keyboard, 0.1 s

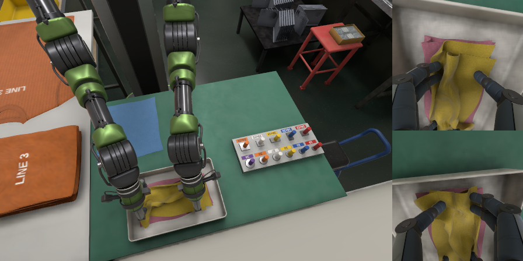R -173 680 91, 0 100 0, -23 0 97, 40, tips 0 -29 146, 12 28 146, -12 28 147. L -9 680 119, 0 100 0, 27 0 -96, 55, tips 0 37 146, 12 -36 147, -12 -36 147. Base. Camera 707, 0 89 46, 100 0 0

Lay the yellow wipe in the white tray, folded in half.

L> f1
